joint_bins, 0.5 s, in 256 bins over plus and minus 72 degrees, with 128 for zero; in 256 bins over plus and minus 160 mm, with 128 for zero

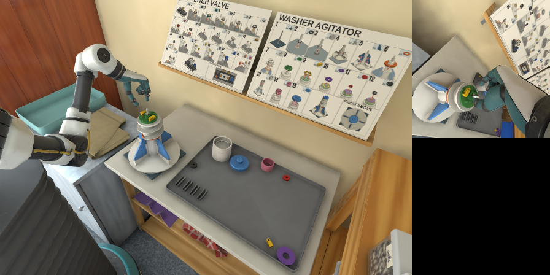R joints 33 -6 97 -40 -103 12, 501 -293 302, -20 -24 -95, 82 -57 -3, 21, tips 15 22 124, 15 72 126, 6 43 73, -10 40 65, -22 40 58. Torso joints 426. Base. Camera -237 -586 820, 73 3 -68, 7 -100 3

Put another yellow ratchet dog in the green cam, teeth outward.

128 128 128 129 128 128 56 128 128 128 128 128 128 128 128 128 128 128 128 129 127 129 128 127 101 139
